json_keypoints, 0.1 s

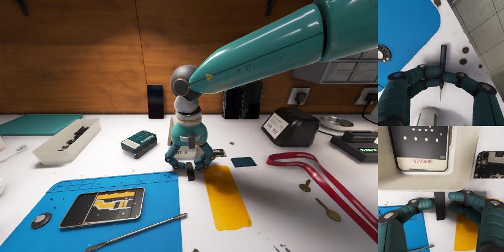R 494 -8 752, 0 -2 -100, 12 -99 2, 24, tips 0 -21 129, 12 20 131, -12 20 131. L 298 374 756, 2 -1 -100, -76 65 -2, 2, tips 0 12 130, 12 -8 131, -12 -8 131. Base. Head -1 29. Camera 199 -1 1047, 88 -1 -48, -1 -100 0
{"right": {"points": [493.6, -4.7, 871.6, 491.5, 14.3, 751.1, 496.7, -29.4, 752.2], "thumb": [0.0, -21.1, 129.4], "index": [11.5, 20.1, 131.2], "middle": [-11.5, 20.1, 131.1]}, "left": {"points": [295.8, 375.2, 876.2, 289.2, 381.5, 756.1, 306.1, 367.2, 756.4], "thumb": [0.0, 11.5, 129.8], "index": [11.5, -7.7, 130.7], "middle": [-11.5, -7.6, 130.9]}, "base": [0.0, 0.0, 0.000], "head": [-0.010, 0.498]}

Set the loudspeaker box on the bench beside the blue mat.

{"right": {"points": [493.6, -4.7, 873.6, 491.5, 14.3, 753.1, 496.7, -29.4, 754.2], "thumb": [0.0, -20.9, 129.3], "index": [11.5, 20.2, 131.1], "middle": [-11.5, 20.2, 131.0]}, "left": {"points": [295.8, 375.2, 876.2, 289.9, 380.8, 756.1, 305.3, 367.8, 756.4], "thumb": [0.0, 7.1, 127.0], "index": [11.5, -2.8, 127.7], "middle": [-11.5, -2.7, 128.1]}, "base": [0.1, -0.1, 0.000], "head": [-0.010, 0.495]}
